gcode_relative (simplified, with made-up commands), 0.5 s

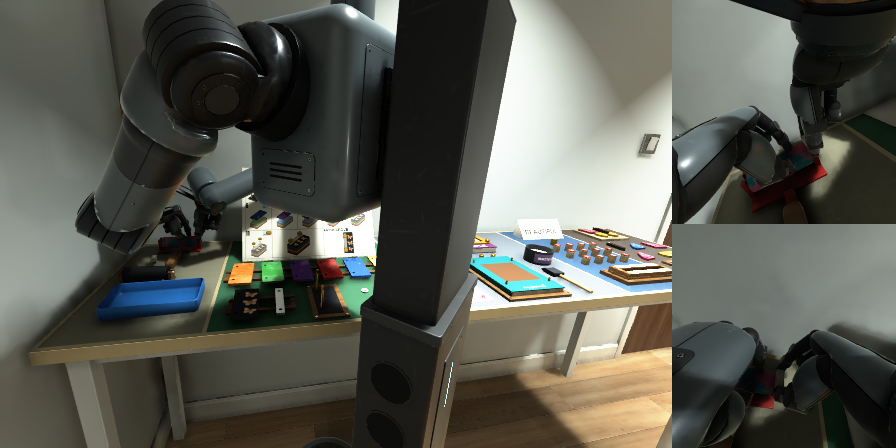R 651 -90 49, 20 20 -96, 54 -84 -6, 7, tips 15 30 123, 25 65 124, 6 44 70, -13 40 62. L 678 -50 48, 4 -41 -91, -72 62 -31, 3, tips 18 -34 123, 25 -63 125, 6 -44 69, -13 -41 61. Base. Camera -236 431 389, 54 -79 -29, -82 -58 4

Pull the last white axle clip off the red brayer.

T1 G91 G1 X-0.1 Y-0.1 Z15.9 A0.0 B0.0 C0.0 S0.0
T1 M100 (middle) 0.0 0.1 -4.3
T1 M100 (ring) -0.1 0.9 -4.5
T2 G91 G1 X0.0 Y0.0 Z0.0 A0.0 B0.0 C0.0 S0.0
